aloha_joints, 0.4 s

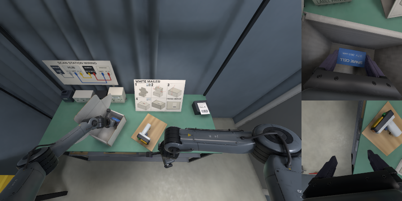R joints 80 18 -111 110 -68 -18 -116, 342 -45 212, 1 4 -100, 89 45 3, 94. L joints 32 40 -59 55 -27 -12 -119, 570 382 29, 47 -12 -87, -24 -97 0, 79. Torso joints 669. Base. Camera 230 12 940, 55 9 -83, 17 -99 0
[0.561, 0.706, -1.023, 0.952, -0.465, -0.213, -2.073, 0.84, 1.398, 0.311, -1.933, 1.922, -1.195, -0.307, -2.033, 1.00, 0.669, 0.000, 0.000, 0.000]

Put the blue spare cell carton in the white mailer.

[0.561, 0.703, -1.024, 0.947, -0.463, -0.211, -2.074, 1.00, 1.398, 0.311, -1.933, 1.922, -1.195, -0.307, -2.033, 1.00, 0.669, 0.000, 0.000, 0.000]
